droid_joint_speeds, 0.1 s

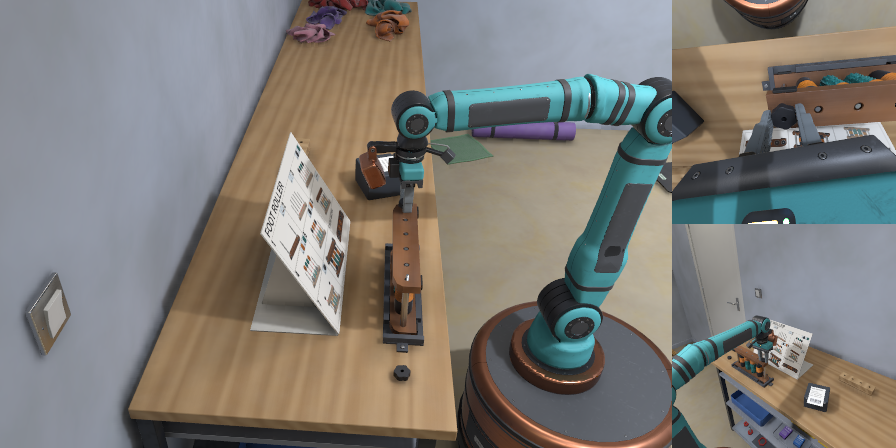R joints -27 -12 105 0 86 1, 486 218 1018, 0 0 -100, -44 90 0, 32. Base. Camera 178 1403 1824, 31 -75 -58, -93 -38 0

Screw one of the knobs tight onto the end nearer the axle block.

[0.02, 0.01, -0.01, 0.04, 0.02, 2.00, 1.00, 0.000, 0.000, 0.00]
